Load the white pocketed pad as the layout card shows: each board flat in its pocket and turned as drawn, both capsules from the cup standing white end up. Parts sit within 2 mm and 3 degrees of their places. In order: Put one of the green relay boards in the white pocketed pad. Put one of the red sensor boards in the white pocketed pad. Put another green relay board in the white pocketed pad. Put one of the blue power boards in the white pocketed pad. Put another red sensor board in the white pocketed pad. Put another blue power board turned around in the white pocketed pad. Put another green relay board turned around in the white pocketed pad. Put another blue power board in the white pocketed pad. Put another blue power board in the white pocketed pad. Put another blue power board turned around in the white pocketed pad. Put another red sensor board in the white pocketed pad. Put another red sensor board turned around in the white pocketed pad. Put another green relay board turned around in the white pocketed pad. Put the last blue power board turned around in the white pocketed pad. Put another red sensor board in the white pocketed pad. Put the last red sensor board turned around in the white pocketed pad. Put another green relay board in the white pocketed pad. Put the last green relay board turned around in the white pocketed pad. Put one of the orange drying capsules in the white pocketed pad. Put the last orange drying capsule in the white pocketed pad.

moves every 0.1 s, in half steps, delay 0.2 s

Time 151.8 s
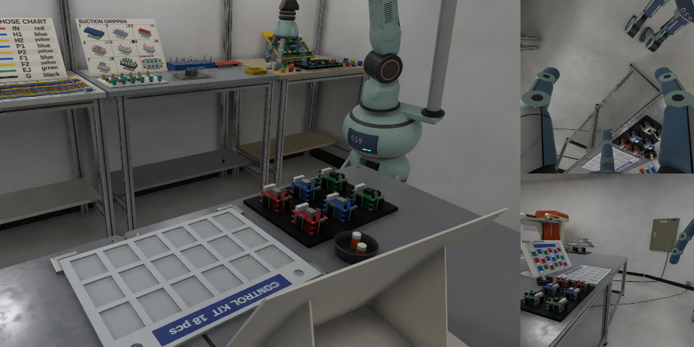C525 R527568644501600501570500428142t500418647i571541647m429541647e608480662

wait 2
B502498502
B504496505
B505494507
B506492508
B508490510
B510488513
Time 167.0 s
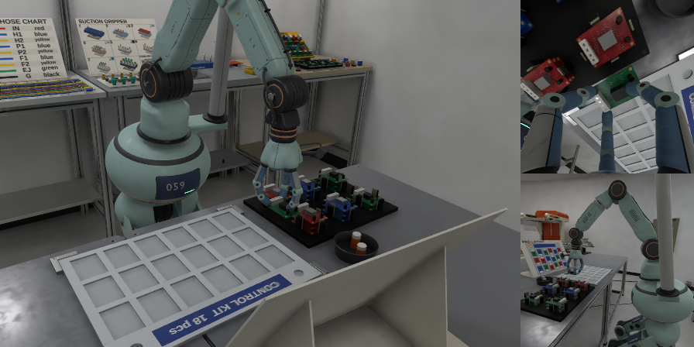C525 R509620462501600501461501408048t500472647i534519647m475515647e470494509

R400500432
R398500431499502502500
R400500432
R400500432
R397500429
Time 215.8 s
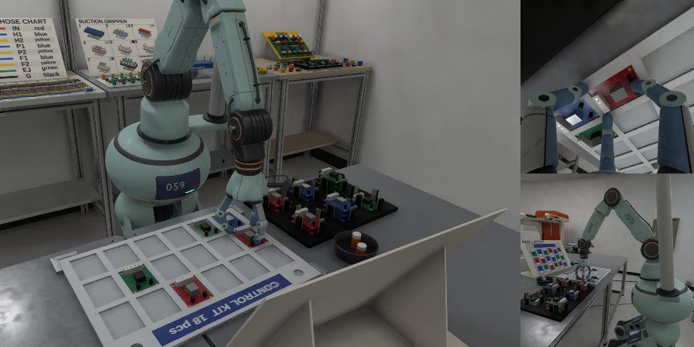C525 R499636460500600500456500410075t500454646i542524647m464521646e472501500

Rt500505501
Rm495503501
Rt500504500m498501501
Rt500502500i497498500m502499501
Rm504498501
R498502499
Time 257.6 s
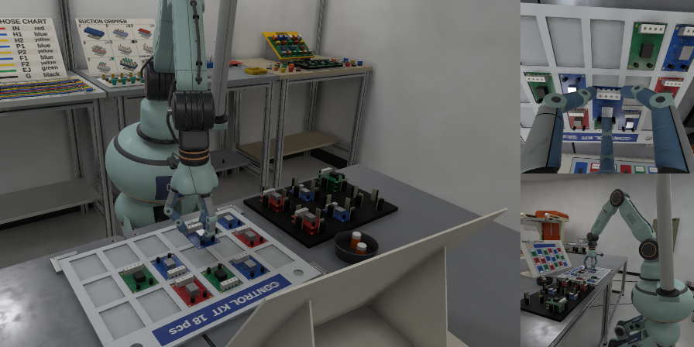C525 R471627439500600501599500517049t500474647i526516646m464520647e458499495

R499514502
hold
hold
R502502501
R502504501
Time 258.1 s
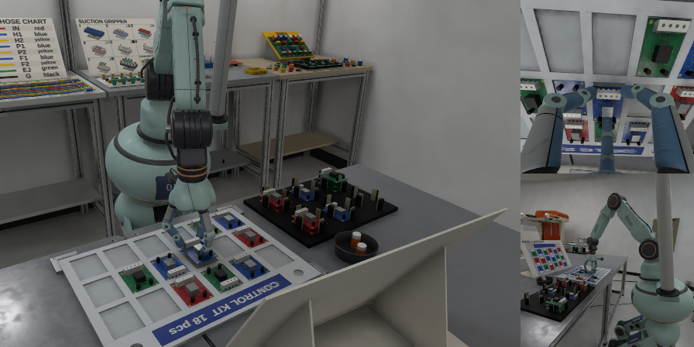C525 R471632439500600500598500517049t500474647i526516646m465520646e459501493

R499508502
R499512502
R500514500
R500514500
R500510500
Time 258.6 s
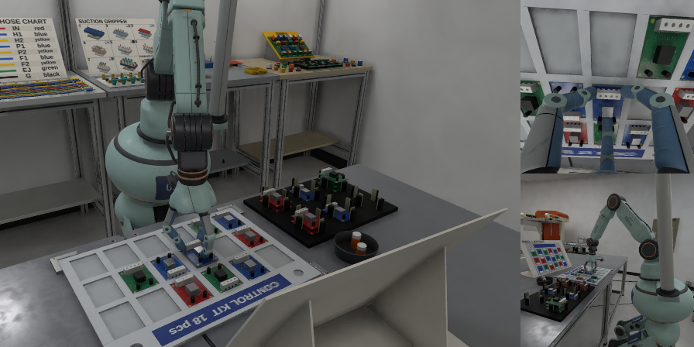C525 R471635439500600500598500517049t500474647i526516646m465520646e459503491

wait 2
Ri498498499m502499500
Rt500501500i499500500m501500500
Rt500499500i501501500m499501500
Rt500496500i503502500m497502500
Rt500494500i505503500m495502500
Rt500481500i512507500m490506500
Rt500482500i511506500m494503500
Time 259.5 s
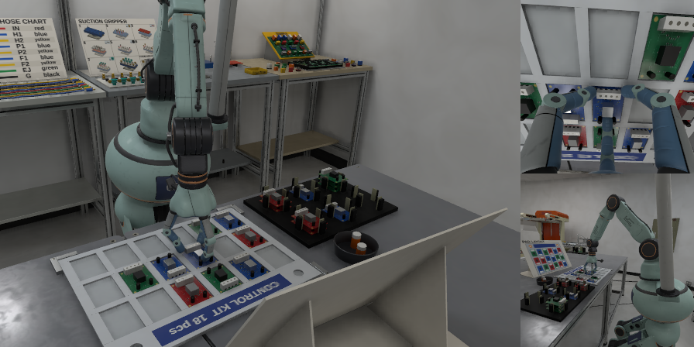C525 R471636439500600500598500517053t500472647i528517646m463522646e460503491

Rt500486499i511505500m499501500
Rt500497499i507503500m505497500
Rt500501500i505502500
hold
hold
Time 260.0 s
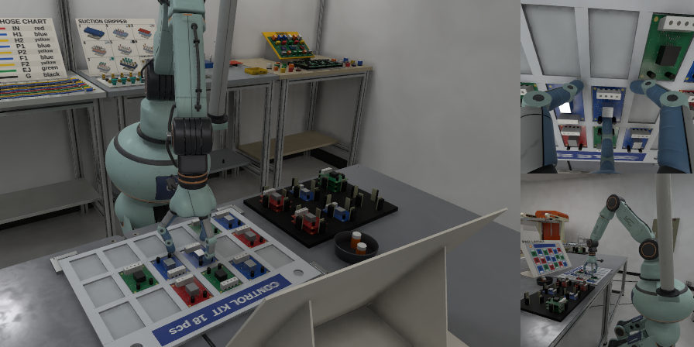C525 R471636439500600500598500517077t500454646i541524646m460523647e460503491

Rt500501500i500500501
R500496500i499500501
R500488500
R503468503500498500500i497499500
R508448510500492500500i497498500
R521438529500476500500
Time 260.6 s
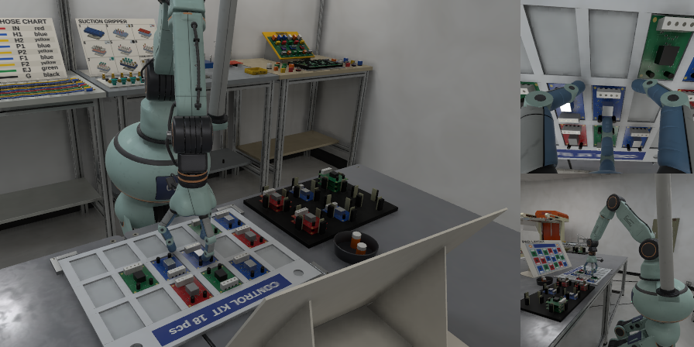C525 R471634439500600500598500518076t500455646i542524647m461523647e459501493

R538438550502458501500
R558454569502442501500
R570476585500432500500
R576492593500426500500
R576498593502426501500
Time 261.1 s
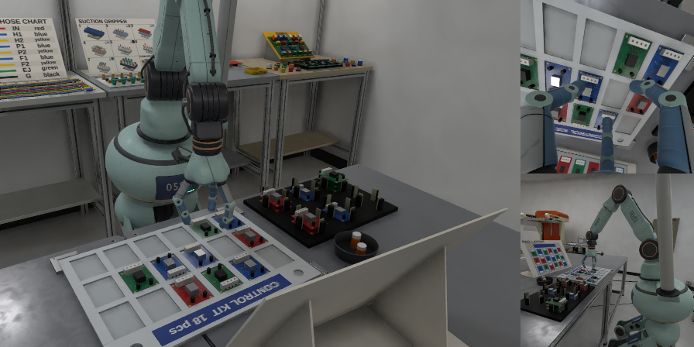C525 R481620452500600500585500552074t500455646i539522647m461522647e461491508

R576500593502428501500
R578502594501428498500
R578502596501426498500
R578500596502426501500
R580500596502426501500
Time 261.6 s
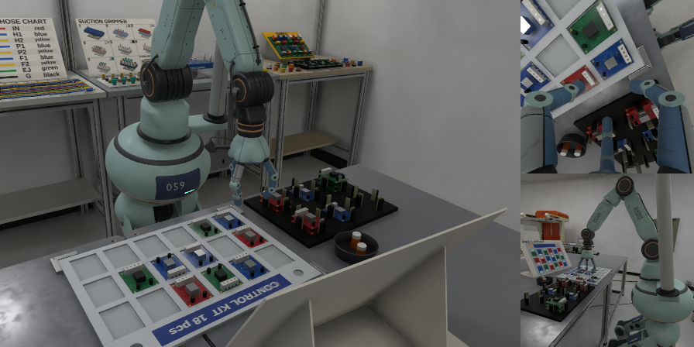C525 R505619480500600499525501597074t500455646i539522647m461522647e466488518

R580502596502426499500
R580502596502426499500
R576502593502432499500
R570502585502444499500
R556504567502460499500
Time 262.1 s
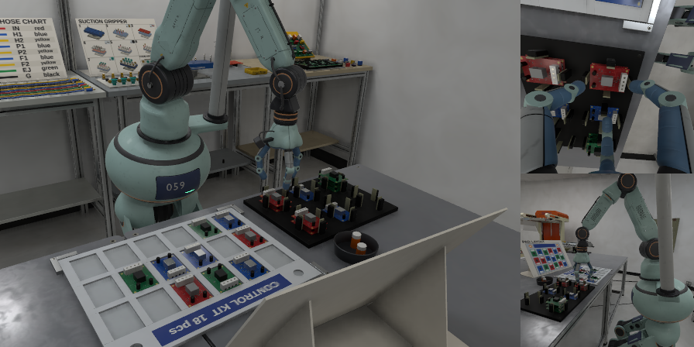C525 R527619506499600499456500590074t500455646i539522647m461522647e475489525

R537506545502478499500
R520506524501492498500
R510502509
hold
R500500500
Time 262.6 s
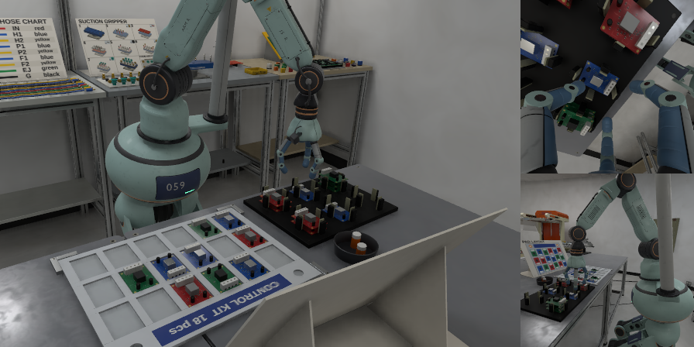C525 R536620516500600499439500580074t500455646i539522647m461522647e480491528

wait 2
R498502499
R498506501
R498516501
R499524502
R500532500
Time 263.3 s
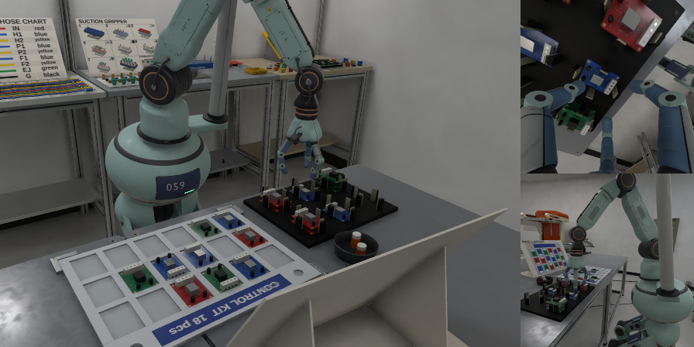C525 R536621517500600500440500580074t500455646i539522647m461522647e481491528

R500540500
R500540500
R500536500
R500526500
R500516500
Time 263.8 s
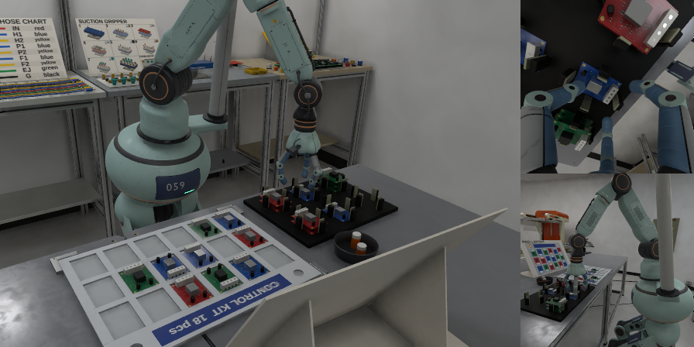C525 R536631517500600500440500580074t500455646i539522647m461522647e488496526

hold
R500502500
hold
hold
Rt500505500i495498500m504497500
hold
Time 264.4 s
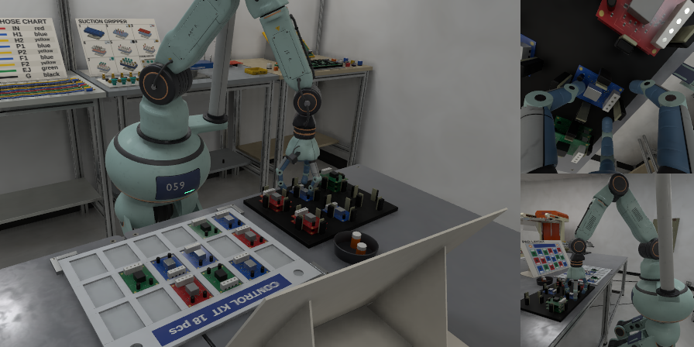C525 R536634517500600500440500580074t500455646i539522647m461522647e489497525

Rt500505500i495497500m504498500
Rt500499500i495497500m505498500
Rt500499500i495497500m505498500
Ri495497500m505497500
Ri495497500m504497500
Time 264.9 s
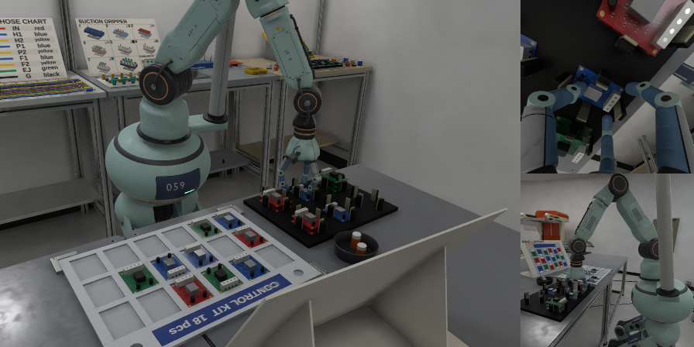C525 R536634517500600500440500580062t500458647i532519647m467519647e489497525

Ri495497500m504497500
Ri495497500m505497500
Ri495497500m505498500
Ri495497500m505498500
Ri495497500m505497500
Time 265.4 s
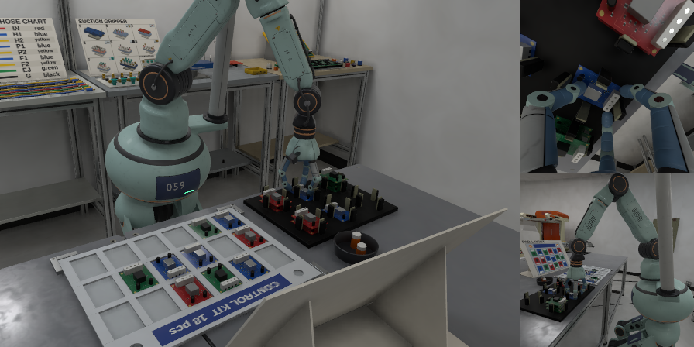C525 R536634517500600500440500580050t500457647i524514647m475515647e489497525

Rt500503500i496498499m503498499
hold
Ri497499498
R500498500
R500492500
R498472499
R498454499
R500446500
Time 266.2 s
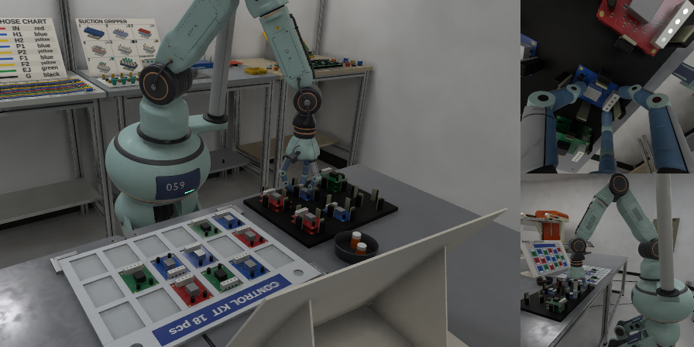C525 R536632517500600500440500580049t500458647i523514647m475514647e487496526

R500446500
R500464500
R500488500
R502498501
hold
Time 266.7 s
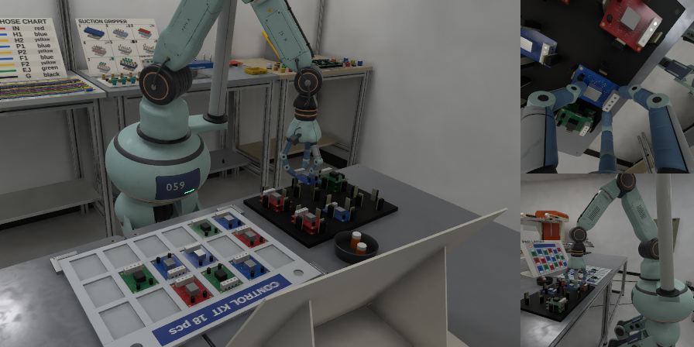C525 R536620517500600500440501580049t500458647i523514647m475514647e480490528

hold
hold
R495500495500504500500
R487498488500512500500
R469496471500530500500
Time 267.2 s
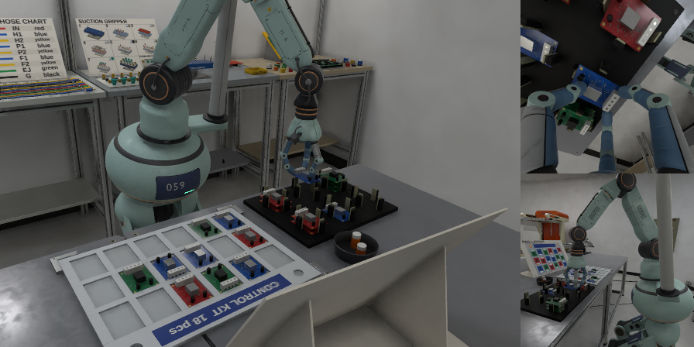C525 R535620516500600500441500580049t500458647i523514647m475514647e480490528

R448494453500548500500
R428494435500562500500
R415496423502572501500
R410498420499574502500
R410500418499574502500
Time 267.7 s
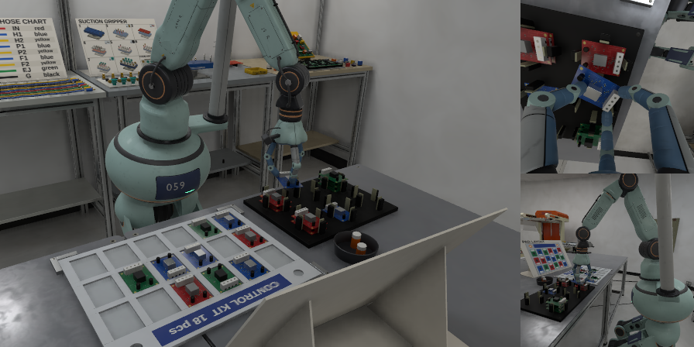C525 R519619502501600501485500599049t500458647i523514647m475514647e471487525

R408500417499576502500
R410500418499576502500
R406500417499578502500
R406500417499576502500
R410500418498574501500
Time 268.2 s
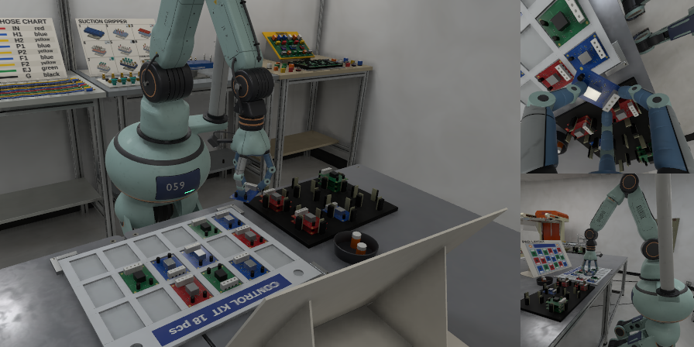C525 R492619478501600501560499580049t500458647i523514647m475514647e461485520

R409500415499576502500
R407500415499576502500
R409500415499576502500
R408500417499576502500
R408500417499576502500
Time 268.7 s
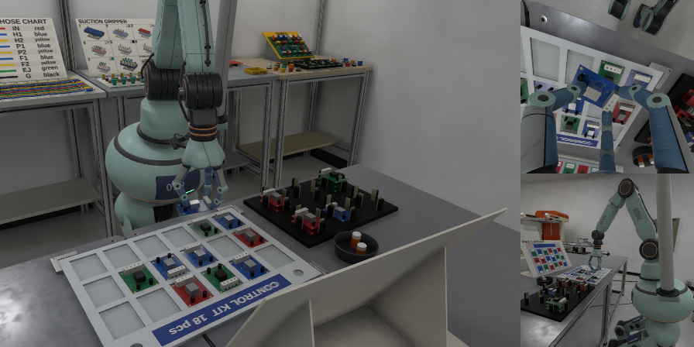C525 R469619458501600501596499528049t500458647i523514647m475514647e455488511

R410500418499574502500
R409500415499576502500
R408500417499576502500
R408502417499574502500
R413502423498566501500
